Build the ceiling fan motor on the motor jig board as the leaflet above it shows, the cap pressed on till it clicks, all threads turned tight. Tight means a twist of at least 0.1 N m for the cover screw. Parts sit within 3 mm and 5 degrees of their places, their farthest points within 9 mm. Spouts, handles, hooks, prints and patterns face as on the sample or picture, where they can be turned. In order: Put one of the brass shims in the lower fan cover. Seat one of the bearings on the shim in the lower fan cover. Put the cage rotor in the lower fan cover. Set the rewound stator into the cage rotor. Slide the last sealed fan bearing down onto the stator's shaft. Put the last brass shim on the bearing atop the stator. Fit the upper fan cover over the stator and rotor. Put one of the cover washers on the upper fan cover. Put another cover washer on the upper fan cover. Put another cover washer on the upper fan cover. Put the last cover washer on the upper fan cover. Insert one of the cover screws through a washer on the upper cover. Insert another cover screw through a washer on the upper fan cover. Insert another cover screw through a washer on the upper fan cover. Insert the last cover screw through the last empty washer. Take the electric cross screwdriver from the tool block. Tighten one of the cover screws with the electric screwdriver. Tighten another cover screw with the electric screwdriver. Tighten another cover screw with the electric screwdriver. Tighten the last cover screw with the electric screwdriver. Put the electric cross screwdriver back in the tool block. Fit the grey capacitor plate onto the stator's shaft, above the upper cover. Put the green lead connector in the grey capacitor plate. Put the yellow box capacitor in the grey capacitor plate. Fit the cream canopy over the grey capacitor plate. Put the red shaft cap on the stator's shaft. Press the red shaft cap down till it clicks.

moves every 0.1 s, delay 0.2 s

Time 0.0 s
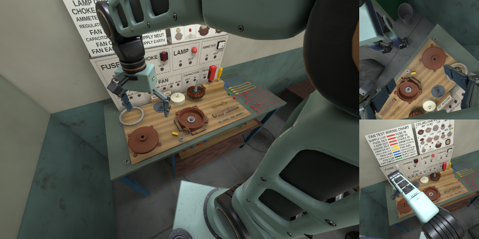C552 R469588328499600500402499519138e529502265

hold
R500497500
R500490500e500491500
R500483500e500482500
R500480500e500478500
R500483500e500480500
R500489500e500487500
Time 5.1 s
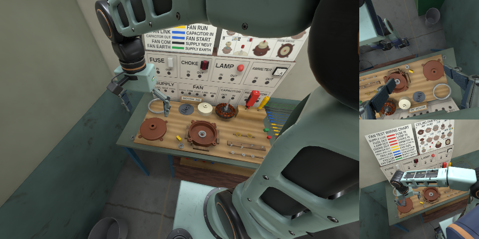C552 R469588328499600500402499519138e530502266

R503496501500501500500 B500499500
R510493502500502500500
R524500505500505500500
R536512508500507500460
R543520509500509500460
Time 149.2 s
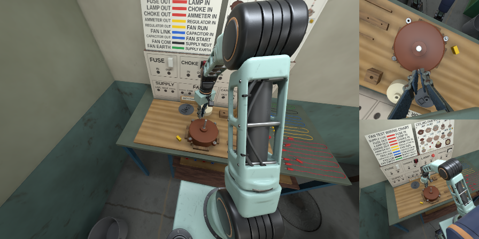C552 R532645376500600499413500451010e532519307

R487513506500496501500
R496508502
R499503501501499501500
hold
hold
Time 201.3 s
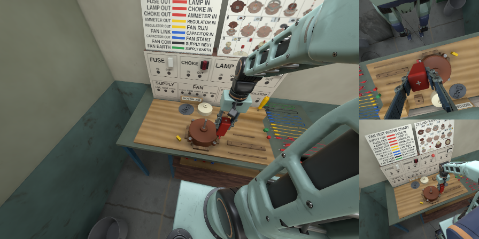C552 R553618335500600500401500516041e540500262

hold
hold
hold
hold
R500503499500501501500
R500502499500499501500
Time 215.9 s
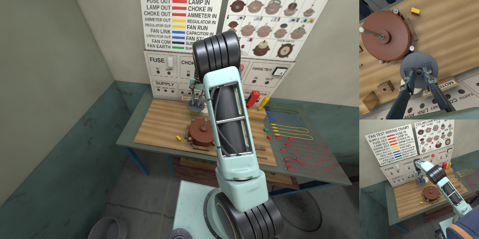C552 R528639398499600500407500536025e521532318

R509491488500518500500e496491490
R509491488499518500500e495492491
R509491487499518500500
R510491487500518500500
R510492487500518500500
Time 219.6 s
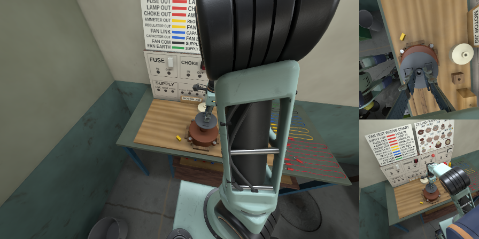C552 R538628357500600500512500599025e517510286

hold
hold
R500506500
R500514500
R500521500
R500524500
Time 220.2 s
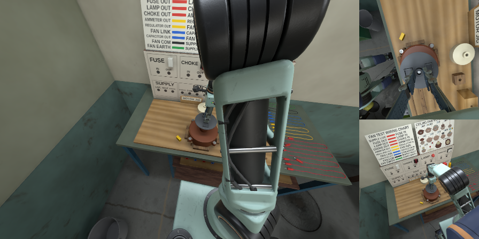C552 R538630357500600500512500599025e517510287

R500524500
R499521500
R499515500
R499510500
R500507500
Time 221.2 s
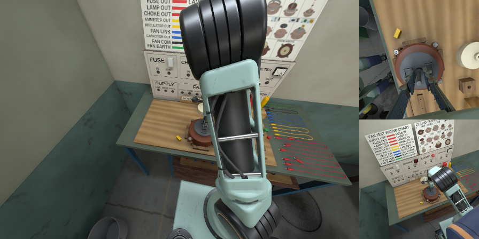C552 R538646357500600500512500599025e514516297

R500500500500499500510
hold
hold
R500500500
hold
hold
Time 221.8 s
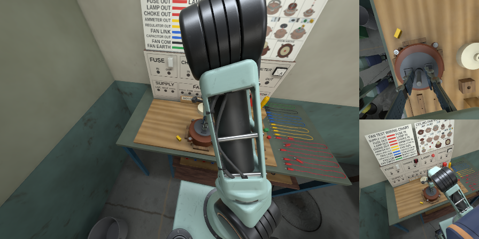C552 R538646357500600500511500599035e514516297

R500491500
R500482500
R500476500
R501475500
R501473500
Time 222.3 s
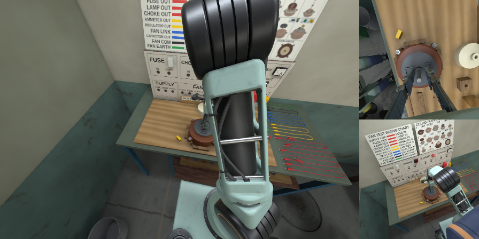C552 R538641357500600500511500599035e515515294

R504474500500498500500
R517479501500491500500
R533486503499483500500
R545496505499479501500
R552504504500476501500e518505518
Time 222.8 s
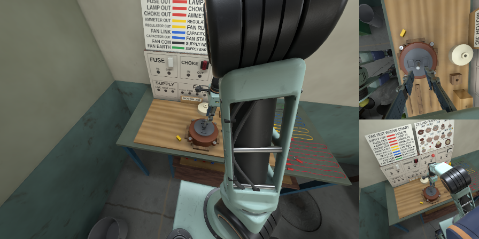C552 R543627358500600500502500600035e519510287

R553509504500475500500
R554511504500475499500
R554513505500475500500
R553514504501475500500
R551515504501475500500
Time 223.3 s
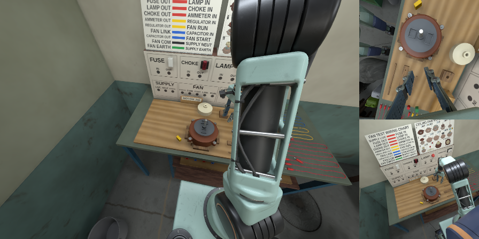C552 R572631360500600499458500591035e530513297

R551515504500476499500
R552516505500475499500
R551517505501475500500
R551517504501475500500
R551517504501476500500
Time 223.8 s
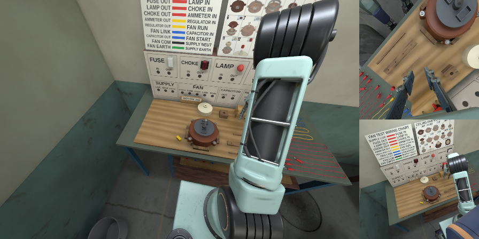C552 R600639362499600499421500562035e547521308

R551518504501476499500
R551520504501475499500
R550520504500475500500e536529509
R549521504500476500500e536532507
R545522504501477499500e535532504
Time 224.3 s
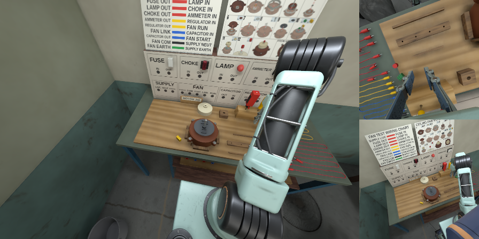C552 R628650364499600499402499519035e569533315

R541521503501479499500
R528516503501485499500
R515512502501491499500
R506507502501495499500
R503503501
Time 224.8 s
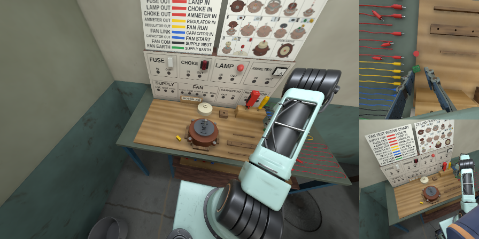C552 R649660366499600499401499484035e586550317

R501501500500499500500
R500500500
hold
hold
hold
R501506499
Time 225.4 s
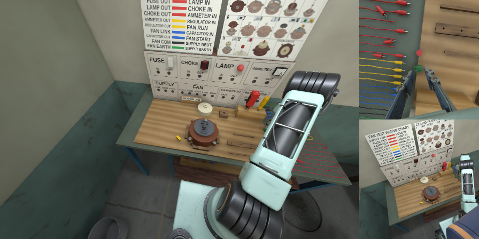C552 R650661366500600500402500480035e588553317

R501512499
R501515499
R501513500
R500512500
R500510500
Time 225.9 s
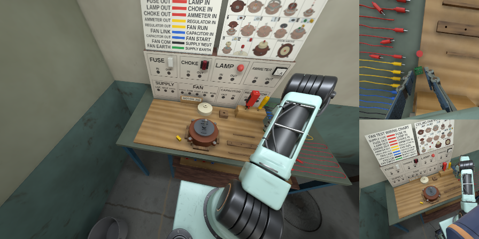C552 R650666365500600500402500480035e589555317

R500506500
hold
hold
R500500500500500500485
hold
hold
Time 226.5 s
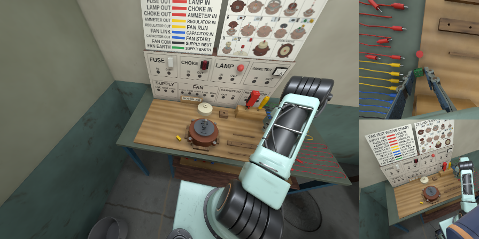C552 R650670366500600500402500480035e590557318

hold
hold
hold
R500500500500500500494
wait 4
R500492500
R498484499
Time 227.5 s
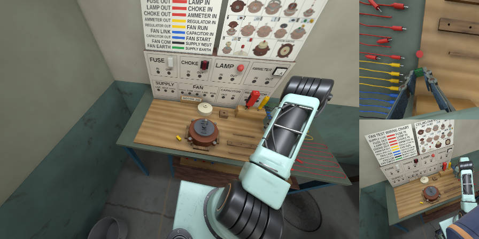C552 R650670366500600500402500480025e590557318

R486478497500502499500
R472477496500503500500
R461475495500504500500
R456476493499505500500
R452477493499505501500
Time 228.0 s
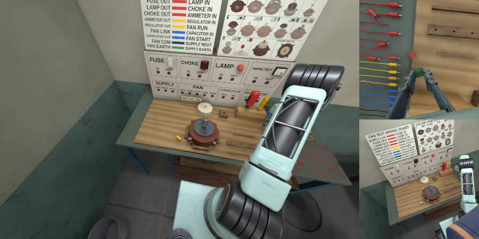C552 R642660364500600501401501483025e585547316

R451478493499505501500
R452479493499505501500e464471490
R451480493499505501500
R451480493499504500500
R451481493500504500500
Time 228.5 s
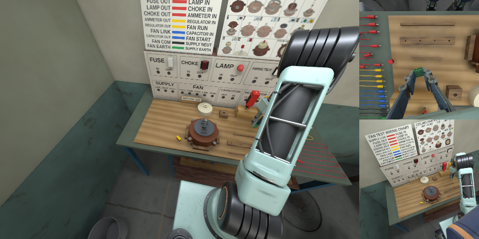C552 R616648361500600500400500493025e566528311

R451482492500505501500
R451482493499505501500
R450482493499505501500
R450483493499505501500
R450484493500505501500
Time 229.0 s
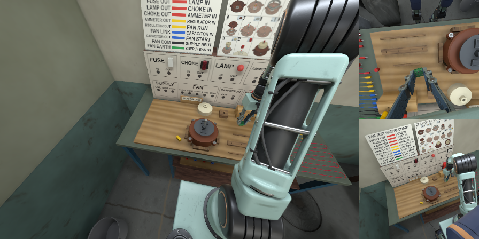C552 R589638357501600500400501501025e549515301

R450484493500505500500
R450485492499504500500
R449486493499505501500
R450488493499505501500
R450491493500505501500
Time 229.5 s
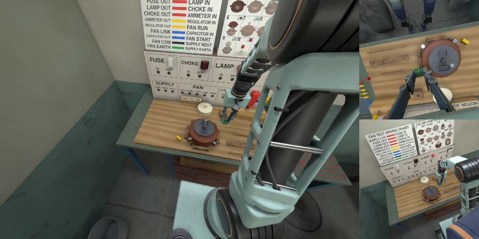C552 R562629353501600500401501511025e538507287

R453500493500504500500
R460511494500504500500
R476526497
R492536500e489509522
R500533500
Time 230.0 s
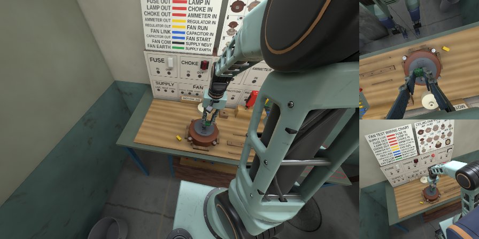C552 R537631349501600500402501519025e531505281

R501522500
R501512499
R500505500
R500501501
hold
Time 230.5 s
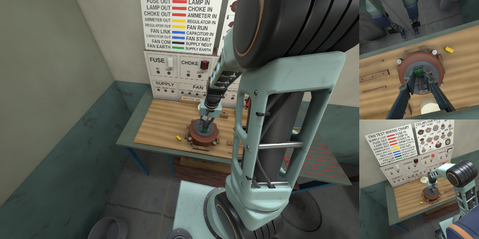C552 R537642349500600500402500519025e528509288

hold
R500500500
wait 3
R500503499
R501506499
R501506499
R500505499
R499503500
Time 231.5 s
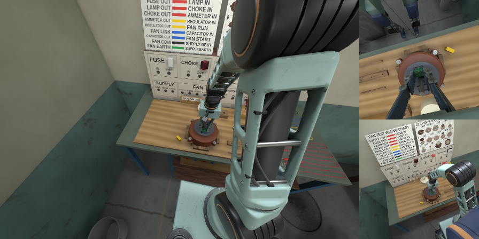C552 R537644349500600500402500519025e528509290

hold
R500500500
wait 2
R500500500500501500510
R500500500500501500509
hold
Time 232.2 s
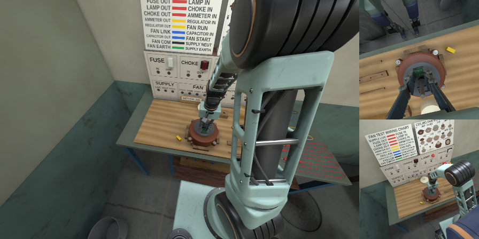C552 R537645349500600500402500519025e528510291

hold
hold
hold
R500494500
R498487500500501500511
R489482500500506500500
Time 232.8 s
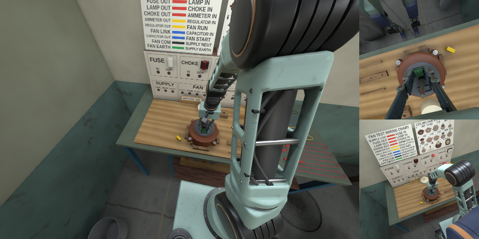C552 R537645349500600500402500520034e528510290

R478482500500512500500
R465492500500516500500
R457504500500518500500
R455513500500519500500
R456518500500519500500
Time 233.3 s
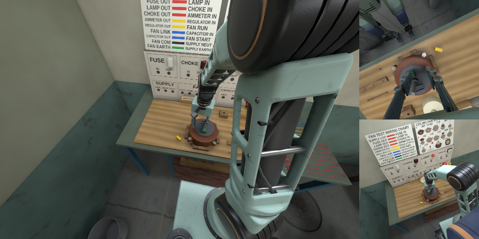C552 R523639349500600500409500542045e523508285

R459523500500519501500
R463528500500518501500
R470531501500517501500
R479530500501515501500
R490524500501510501500
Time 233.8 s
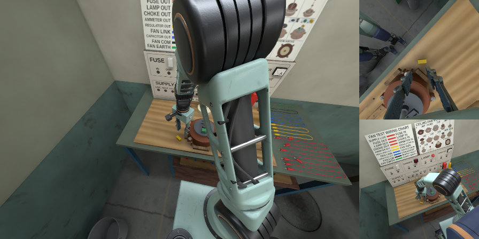C552 R503651349500600499426501568045e512513291

R497515500500505500500
R500508500e495505503
R500503500e497502500
R500501500e499500500
hold
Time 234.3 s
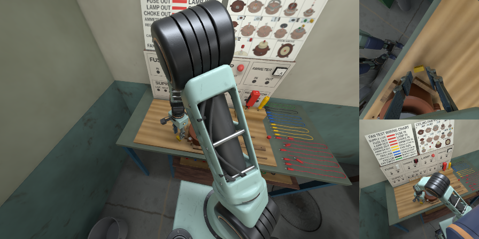C552 R499660349500600499436501577045e505520296

hold
hold
hold
R500507500
R500514500
R500516500
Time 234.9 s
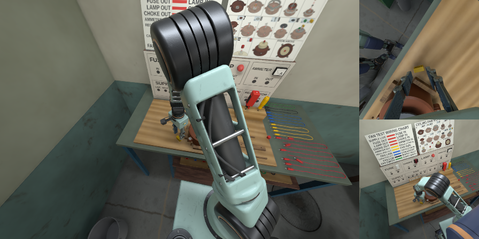C552 R499661349500600500436500577045e504520296

R500514500501500501500
R500512500
R500511499
hold
R500502500
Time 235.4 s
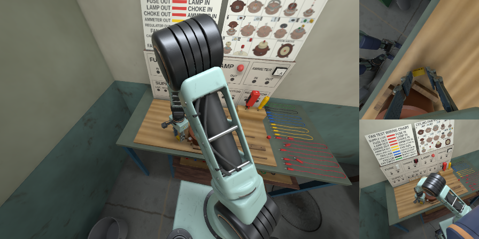C552 R499668349499600500436500577045e503524301

hold
R500500500500500500485
hold
hold
hold
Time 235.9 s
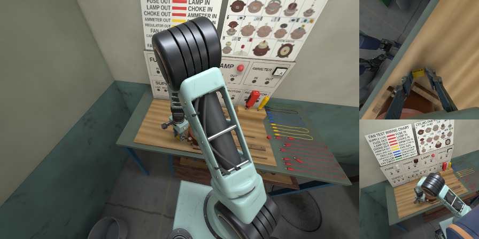C552 R499669349499600500436499577038e503525302

hold
R500500500500500500493
R500500500500500500504
hold
hold
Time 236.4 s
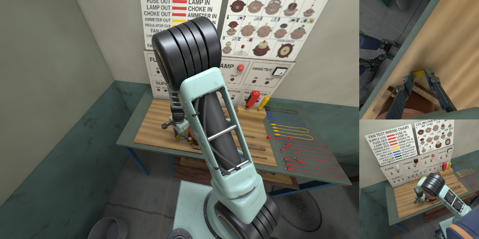C552 R499669349499600500436499577035e503525302

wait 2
R500493500
R500485501
R501474502500496500500
R502466504500492500500
R504458511500489499500
R506456518499488499500
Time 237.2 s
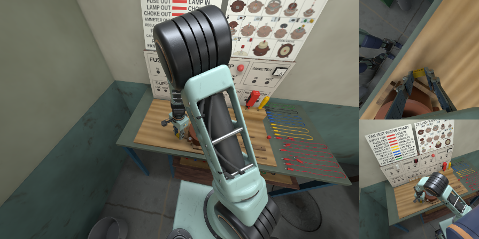C552 R499659350499600501431499573035e506519296

R509459525499487500500
R514463531500487500500
R521470533500487500500
R528476534500486500500
R538485527500487500500
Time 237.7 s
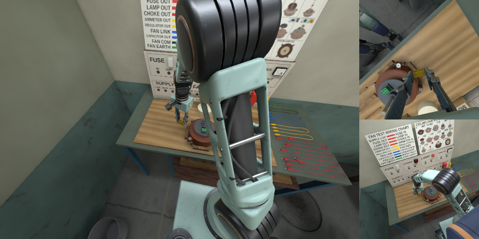C552 R506638363500600500416499554035e514514294

R545493517500487500500
R547500504500487500500
R547507493500487500500
R542512486501488499500
R535515484500489499500
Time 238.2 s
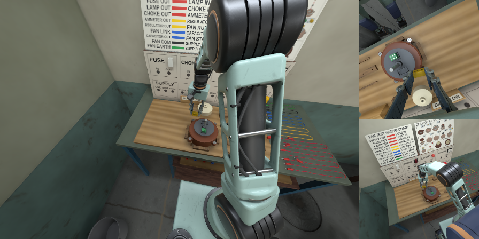C552 R527634370499600499406499534035e523515298

R522514488500493499500
R510512494500496500500e500502504
R503508498e497503504
hold
R500501500
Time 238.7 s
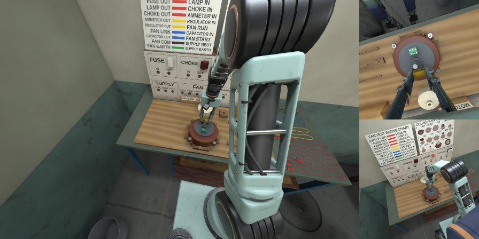C552 R540641365499600500402499520035e529514298

hold
hold
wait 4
R500502500
R500505500500499500500
R500506500
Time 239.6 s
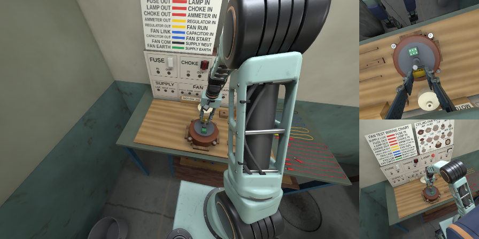C552 R540642365500600500402500520035e529514299

R500505500
R500505500
R500505500
hold
hold
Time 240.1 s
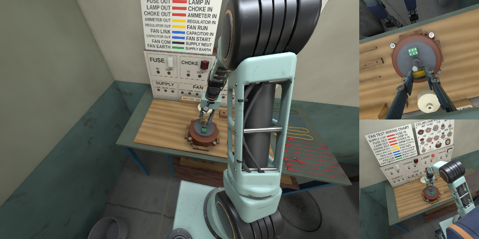C552 R540645365500600500402500519035e529515301

hold
hold
R500500500500500500510
hold
hold
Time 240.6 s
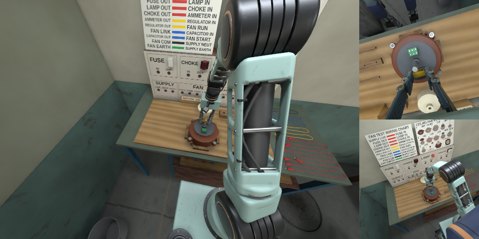C552 R540645365500600500402500519035e529515301

hold
hold
hold
R500493500
R500485502
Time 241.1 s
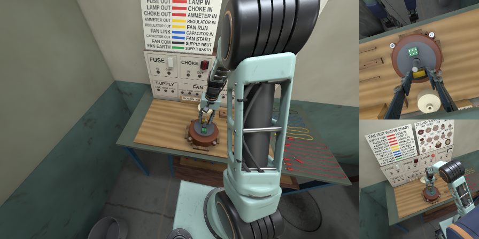C552 R540645365500600500402500519045e529515301

R503481513
R506484526
R509494539
R510502548
R510508552
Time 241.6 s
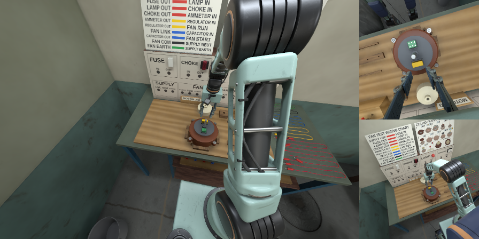C552 R542638373500600500402500519045e529515301

R511512552
R511515550
R511517549
R509519545501500499500
R508520539
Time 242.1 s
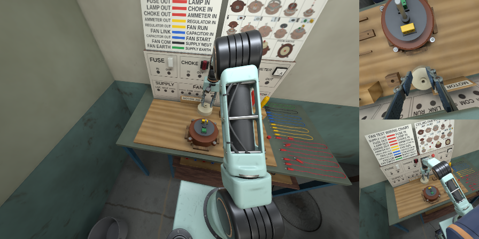C552 R547643400499600499402500519045e532533321

R505517526
R503513513
R501507505
R500503503
hold
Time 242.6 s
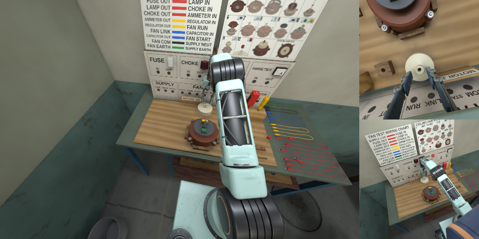C552 R551652414500600499402500519045e536552333

hold
hold
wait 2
R500506500
R500512499
R500515499
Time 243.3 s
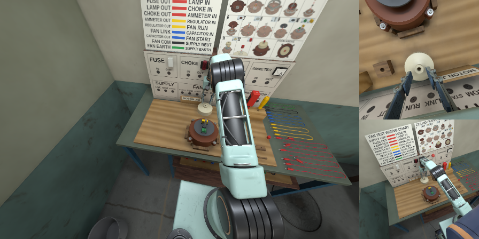C552 R550653415500600500402500519045e536553333

R499514500500499500500
R499512500
R500510500
hold
hold
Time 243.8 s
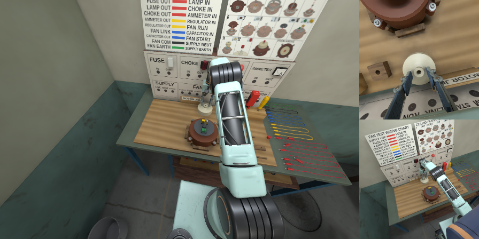C552 R550660415500600500402500518045e536556335

R500500500500500501482
hold
R500500500500500500500
hold
hold
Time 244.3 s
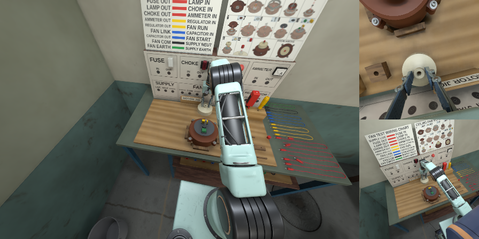C552 R550661415499600500402500518034e537557335

hold
R500492500
R500483498
R498472490
R496466480
